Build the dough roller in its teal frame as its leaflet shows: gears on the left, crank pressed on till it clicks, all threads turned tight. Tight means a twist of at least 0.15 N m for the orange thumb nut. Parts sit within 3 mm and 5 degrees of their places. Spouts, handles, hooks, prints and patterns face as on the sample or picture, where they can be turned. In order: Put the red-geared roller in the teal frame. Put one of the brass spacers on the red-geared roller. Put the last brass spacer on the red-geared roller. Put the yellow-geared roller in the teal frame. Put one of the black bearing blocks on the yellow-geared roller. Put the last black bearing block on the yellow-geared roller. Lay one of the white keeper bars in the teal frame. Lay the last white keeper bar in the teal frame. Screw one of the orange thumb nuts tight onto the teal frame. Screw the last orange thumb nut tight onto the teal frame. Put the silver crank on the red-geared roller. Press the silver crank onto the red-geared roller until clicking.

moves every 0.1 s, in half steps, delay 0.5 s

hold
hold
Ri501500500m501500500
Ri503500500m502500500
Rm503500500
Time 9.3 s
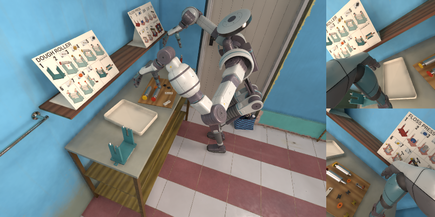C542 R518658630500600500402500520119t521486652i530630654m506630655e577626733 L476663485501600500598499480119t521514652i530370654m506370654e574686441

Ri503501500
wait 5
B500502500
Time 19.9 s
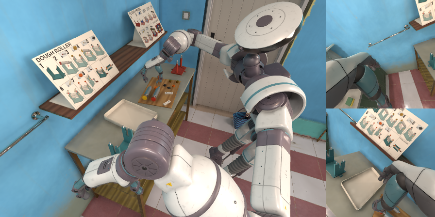C542 R482664502500600500401500512069t522512654i534600655m509601655e559631601 L464627304501600500600499499119t521514652i530370654m506370654e571648281

R504576586500506500500t500502500i500501500m500501500
R504576586500506500500t499494501i500504501m500504502 L500500500
R504576586500506500500m500502500
R506576587499506502500i500501500m500501500
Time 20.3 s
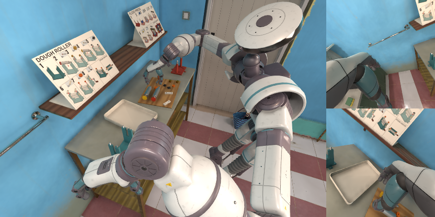C542 R483680520500600500401500516065t522514653i534599655m509599654e578634609 L464627304501600500600499499119t521514652i530370654m506370654e571648281

R504576586499506502500
R504576586
R505574579502504501500
R505570569502506501500
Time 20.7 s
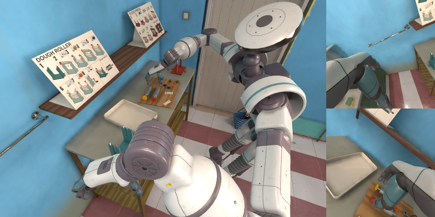C542 R484697539500600500402500520060t522518653i534598655m509598654e593634614 L464627304501600500600499499119t521514652i530370654m506370654e571648281

R502560544
R501546520
R499526504
hold
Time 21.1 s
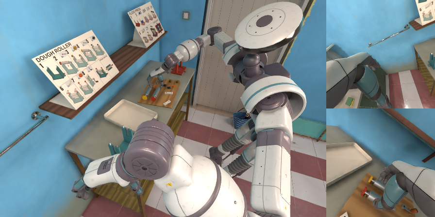C542 R485713557500600500403500523063t521516653i533599655m509599654e603632615 L464627304501600500600499499119t521514652i530370654m506370654e571648281

hold
hold
R499512504t500504500i500497500m500497500
R498528506497500501500t500506500i500495500m500495500
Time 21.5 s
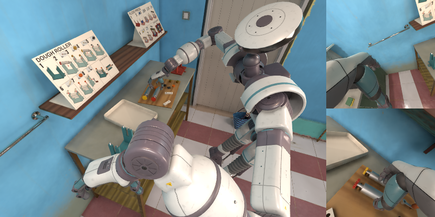C542 R485726567500600501403500526063t521516653i533599655m509599654e605632615 L464627304501600500600499499119t521514652i530370654m506370654e571648281

R498542506
R497546503t500505500i500495500m500495500
R497542501t500504500i500495500m500496500
R500534500t500504500i500495500m500496500
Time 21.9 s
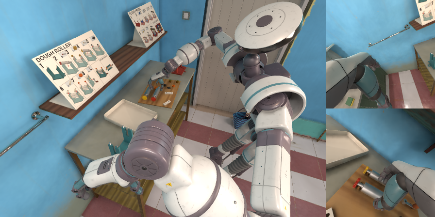C542 R485727567500600501403499526063t521516653i533599655m509599654e605633615 L464627304501600500600499499119t521514652i530370654m506370654e571648281

R500522500t500504500i500495500m500496500
R500514500t500504500i500495500m500496500
Rt500505500i500495500m500496500
Rt500505500i500495500m500496500
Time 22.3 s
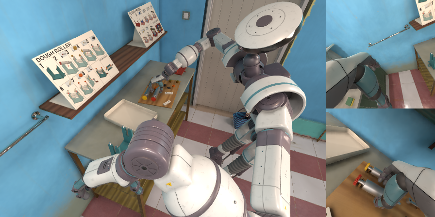C542 R485736568499600500403500526051t521523653i533593655m509593654e603635615 L464627304501600500600499499119t521514652i530370654m506370654e571648281

Rt500505500i500495500m500496500
Rt500500499i500501500m500496501
Rt500506498i500497499m500498499
Rt501517496i499492498m500494498
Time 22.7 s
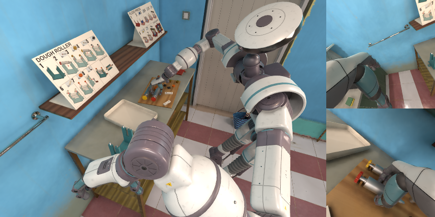C542 R485740568499600500403499526041t522527654i533587655m509589654e601637615 L464627304501600500600499499119t521514652i530370654m506370654e571648281

Rt502527493i499486497m500489496
Rt502529492i498486496m499488495
Ri498485496m499488495
Rm499487495
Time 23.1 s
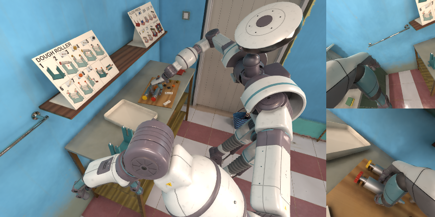C542 R485740568499600500403499526037t522529653i534586655m509585655e601637615 L464627304501600500600499499119t521514652i530370654m506370654e571648281

Rt503528492
R500496500
R500478500
R500458500
R499438497
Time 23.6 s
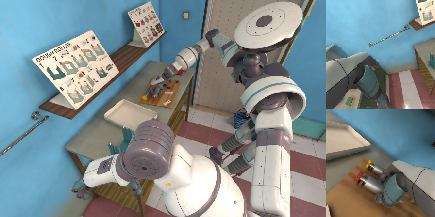C542 R485740568499600500403499526033t521531653i533584654m509585654e601637615 L464627304501600500600499499119t521514652i530370654m506370654e571648281

R501430492
R496426479
R487430458
R478444431501502498500e458506496
R473456407e434520488
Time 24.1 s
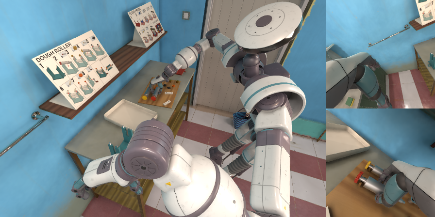C542 R484736568499600500403499526033t521531653i533584655m509585654e602636615 L464627304501600500600499499119t521514652i530370654m506370654e571648281

R466458387500504500500e414530483
R463458382e406532477
R469472390500502500500e405534473
R467468390500502500500e401532467
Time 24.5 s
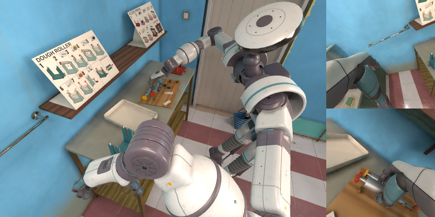C542 R483722564499600500403499526033t521531653i533584655m509585654e604633615 L465626304501600500600499499119t521514652i530370654m506370654e571648281

R466466392500504500500e399530462
R466468392e398528455
R467470390500502500500e396528447
R467468390e398522442
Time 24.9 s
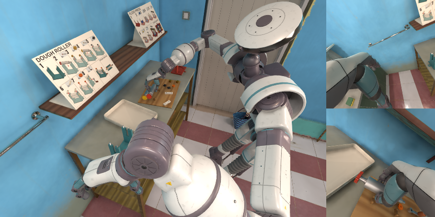C542 R477715543499600500404500528033t521531653i533584655m509585654e588639612 L464627304501600500600499499119t521514652i530370654m506370654e571648281

R469470390498502499500e399518436
R468466392499504502500e401514430
R468468392e401512424
R468468392500502500500e405508419
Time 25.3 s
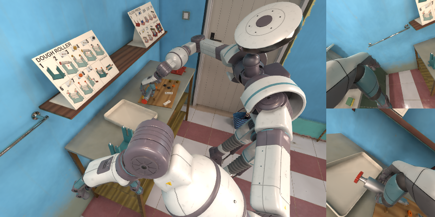C542 R470709520499600500405500530033t521531653i533584655m509585654e567645604 L464627304501600500600499499119t521514652i530370654m506370654e571648281

R466470392e411506415
R467472390500502500500e416504408
R464476391499504502500e420502403
R464482391e425502401
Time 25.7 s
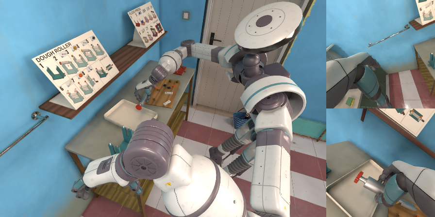C542 R463703497499600500405499532033t521531653i533584655m509585654e546649590 L464627304501600500600499499119t521514652i530370654m506370654e571648281

R462488392499502502500e433502400
R460492391499502502500e438502396
R457494392e446500394
R459498393500502500500e451500392
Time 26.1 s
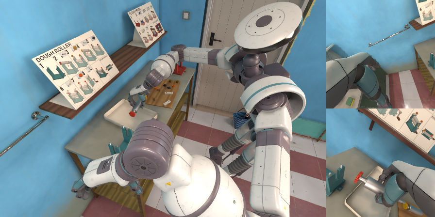C542 R456697474500600500406500534033t521531653i533584655m509585654e527651572 L464627304501600500600499499119t521514652i530370654m506370654e570648281

R459498393499504502500e457498392
R461500398e466498396
R466508418499502502500e476502415
R476518441e486506438
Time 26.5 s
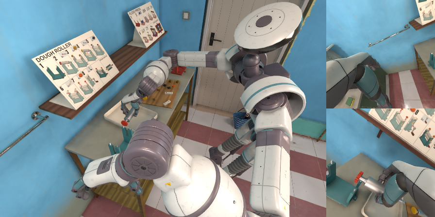C542 R448695451499600500407499536033t521531653i533584655m509585654e512651550 L464627304501600500600499499119t521514652i530370654m506370654e570648281

R489532470e496516468
R495530491e504516491
R499526502e504514501
R501516503e503508503
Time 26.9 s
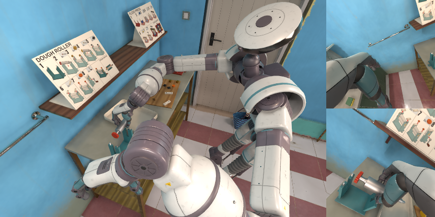C542 R439696429499600500407500538033t521531653i533584655m509585654e503651527 L464627304501600500600499499119t521514652i530370654m506370654e570648281

R502508501e501506503
R500500500e501502503
Re499500502
hold
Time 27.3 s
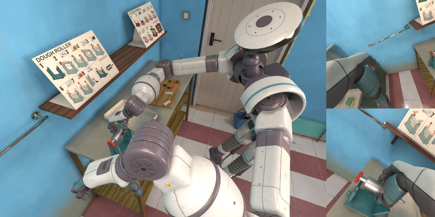C542 R436701420499600500408499538033t521531653i533584655m509585654e502654518 L464627304501600500600499499119t521514652i530370654m506370654e571648281

hold
hold
hold
hold
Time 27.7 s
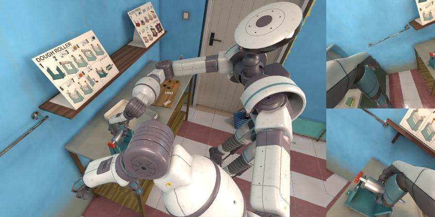C542 R436704421499600500408499538033t521531653i533584655m509585654e502655519 L464627304501600500600499499119t521514652i530370654m506370654e571648281

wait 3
R503498499t504528492
R503500499498502499500
R503500497
R503500499
R501502498
R500506500
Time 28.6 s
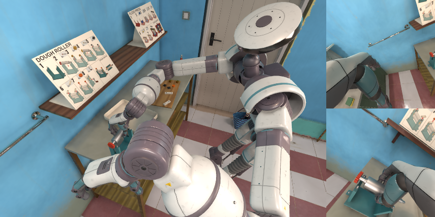C542 R436704421499600499408499538033t521531653i533584655m509585654e502655519 L464627304501600500600499499119t521514652i530370654m506370654e570648281

R501508498
R502508501
R502508501
R500506500
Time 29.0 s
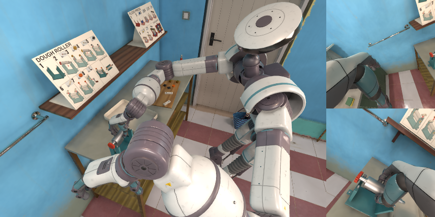C542 R436705420499600499408500539033t522531653i533584655m509584654e502656519 L464627304501600500600499499119t521514652i530370654m506370654e570648281

R500508500
R500508500
R502508501
R502506501
